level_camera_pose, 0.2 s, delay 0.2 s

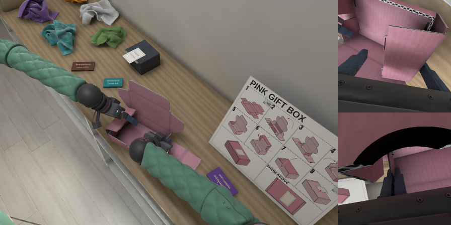R -8 986 555, 43 69 58, -81 0 59, 3. L -184 943 630, 50 86 8, -75 39 53, 110. Base. Camera 1037, 0 82 58, 100 0 0
R498746389543569558419500559003 L454736407550586508425539553110 B500500500

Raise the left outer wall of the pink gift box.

R498748389542571557419500558000 L456735406555582515425540553110
